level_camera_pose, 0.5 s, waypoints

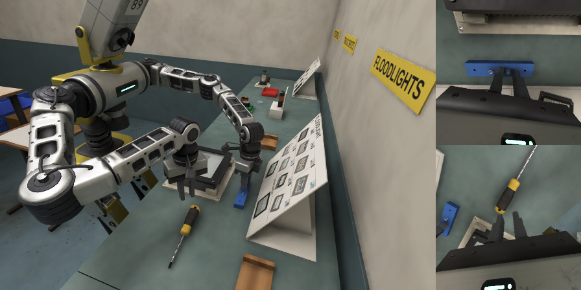R -73 464 504, 0 100 0, -88 0 -48, 20. L 121 531 635, 0 100 0, 53 0 85, 21. Base. Camera 566, 2 50 86, 100 -4 0
R482616376500600500412500452020 L530633409500600500553500585021 B500500500

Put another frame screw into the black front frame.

L530633409500600501553499585000
